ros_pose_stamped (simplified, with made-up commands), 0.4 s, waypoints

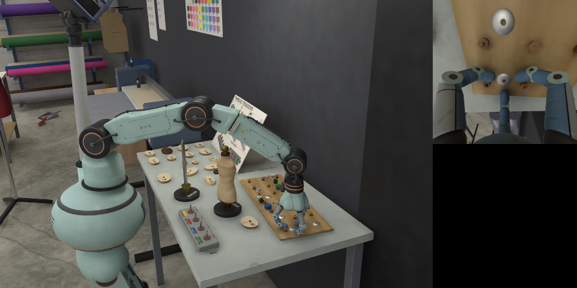R 556 -371 11, -1 0 -100, 83 -55 -1, 36, tips 0 -26 132, 22 13 133, -23 12 132. Base. Camera -77 -1394 782, 32 88 -35, 93 -35 -5
pose: {position: {x: 0.5562, y: -0.3707, z: 0.0107}, orientation: {x: -0.881, y: -0.473, z: 0.004, w: 0.001}}
gripper: {position: 0.0358}
thumb: {thumb_x: 0.0000, thumb_y: -0.0261, thumb_z: 0.1324}
index: {index_x: 0.0223, index_y: 0.0131, index_z: 0.1325}
middle: {middle_x: -0.0226, middle_y: 0.0124, middle_z: 0.1324}
base: {forward: 0.0000, left: 0.0000, turn_left: 0.000}

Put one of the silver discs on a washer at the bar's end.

pose: {position: {x: 0.5563, y: -0.3707, z: 0.0075}, orientation: {x: -0.881, y: -0.473, z: 0.004, w: 0.000}}
gripper: {position: 0.0273}
thumb: {thumb_x: 0.0000, thumb_y: -0.0206, thumb_z: 0.1327}
index: {index_x: 0.0191, index_y: 0.0109, index_z: 0.1330}
middle: {middle_x: -0.0185, middle_y: 0.0104, middle_z: 0.1331}
